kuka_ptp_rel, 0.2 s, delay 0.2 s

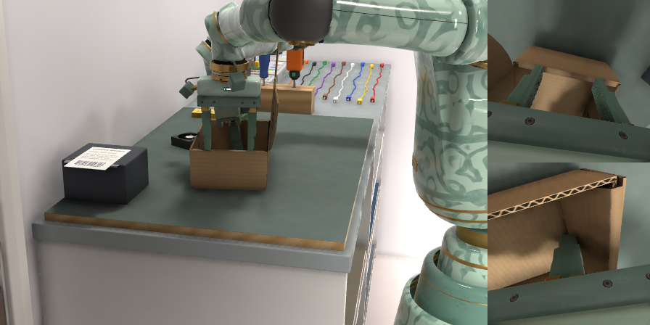R joints 89 12 -86 77 127 -131 -68, 513 -73 44, -16 -22 -96, 4 -98 22, 0. L joints 112 28 -106 99 124 -92 8, 512 109 103, 0 0 -100, 100 2 0, 68. Torso joints 233. Base. Camera 381 1358 478, 8 -95 -31, -100 -8 1

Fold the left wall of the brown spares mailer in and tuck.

R: PTP_REL {A1 0.23, A2 1.08, A3 -0.06, A4 0.92, A5 0.34, A6 -0.14, A7 -0.05}
L: PTP_REL {A1 -0.04, A2 0.15, A3 0.02, A4 0.05, A5 -0.05, A6 0.04, A7 -0.11}
L: GRIP(68.0)
SET_base({forward -0.1, left -0.1, turn_left -0.07})
